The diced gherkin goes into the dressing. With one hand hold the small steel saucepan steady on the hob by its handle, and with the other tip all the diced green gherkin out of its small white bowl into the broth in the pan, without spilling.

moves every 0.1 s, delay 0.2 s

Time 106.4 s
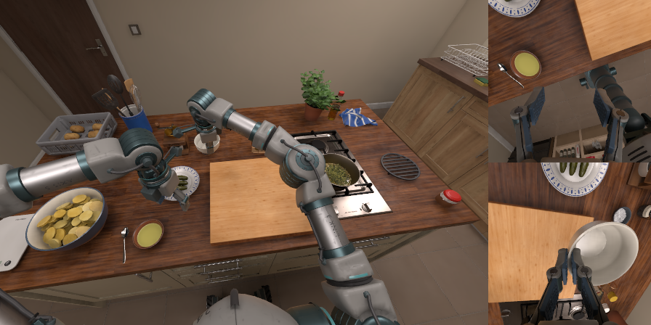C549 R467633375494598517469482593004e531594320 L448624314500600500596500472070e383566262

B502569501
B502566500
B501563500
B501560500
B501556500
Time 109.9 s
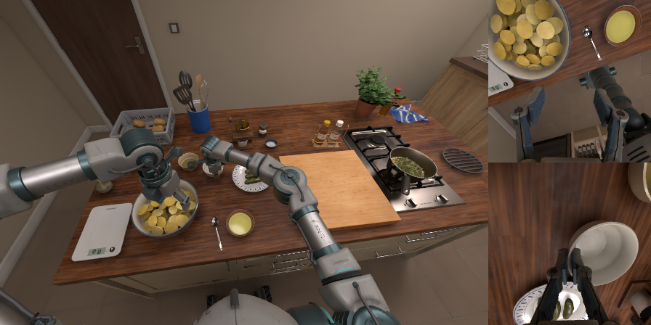C549 R467684382495598517470482594004e534622325 L449625314500600500596500472070e388565263

R501499499
hold
hold
R501499499500500500530
hold
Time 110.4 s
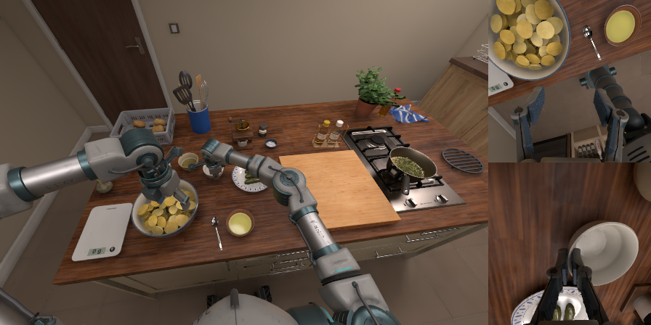C549 R467686383494598517470482594004e534622325 L449625314500600500596500472070e388566263

hold
hold
R502498498
hold
hold
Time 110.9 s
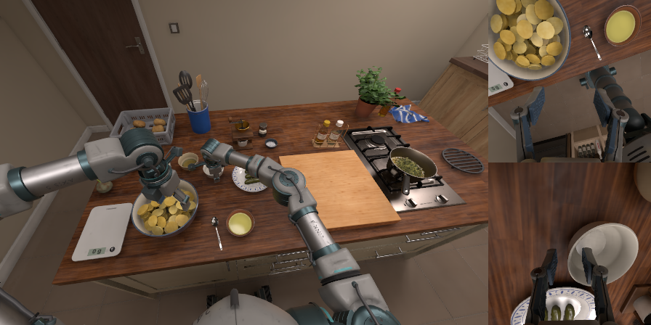C549 R467686383495598517470482594036e534622325 L449625314500600500596500472070e388566263

hold
R502497499
R502494498
R502488496
R502480495
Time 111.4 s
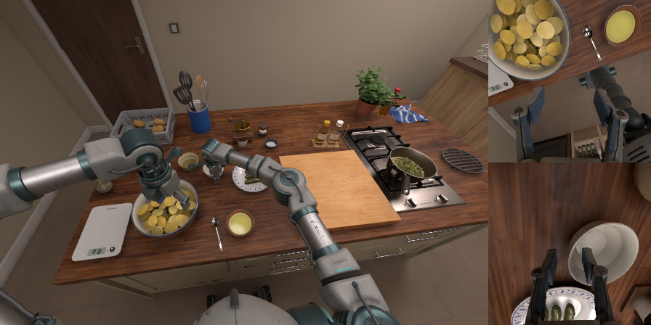C549 R467686383495598517470482594036e534622325 L449625314500600500596500472070e388566263

R504472493
R507466490
R509463487
R512461483
R513460481
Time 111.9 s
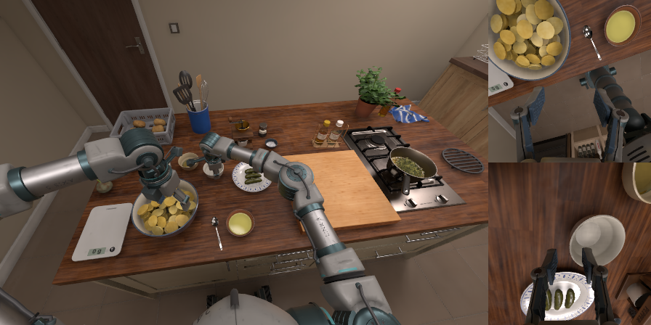C549 R468672379494598518470482594036e541613326 L449625314500600500596500472070e388566263

R514461481
R512467484
R509477489
R505487494
R502494497
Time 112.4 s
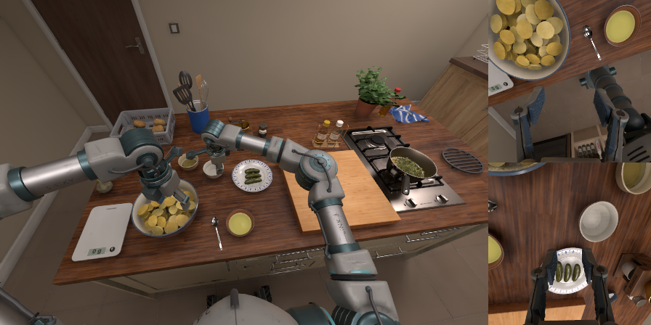C549 R474653371494598518470481594036e550603326 L449624314500600500596500472070e388566263

hold
hold
hold
hold
hold
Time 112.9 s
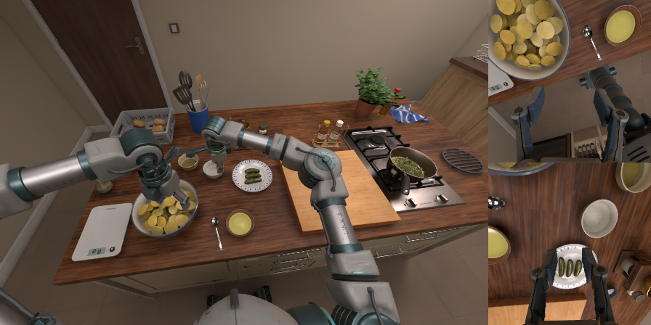C549 R475651370494598517470482594036e550602326 L449625314500600500596500472070e388566263

R503499499
R504499499
hold
hold
hold
